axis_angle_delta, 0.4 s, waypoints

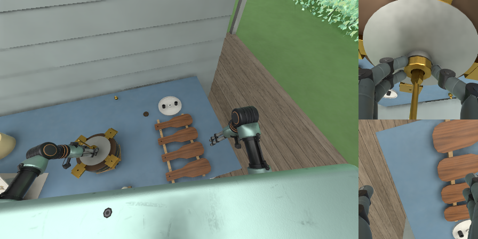R 358 -269 247, 0 0 -100, 0 100 0, 126, tips 0 -75 146, 12 74 147, -12 74 147. L 411 446 167, 33 -24 -91, 46 89 -6, 32, tips 0 26 144, 12 -22 145, -12 -24 146. Base. Camera 118 -5 917, 50 -5 -86, -10 -99 0

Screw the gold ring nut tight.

right position: 0.1 -0.1 -0.1; rotation: 0.89 -0.42 0.18 0.1
left position: 0.2 -0.2 0.0; rotation: -0.01 0.00 -1.00 11.1; gripper: 1.7; thumb: 0.0 -2.2 -0.8; index: 0.0 1.2 -0.3; middle: 0.0 1.8 -0.6
base: 0.0 0.0 0.0
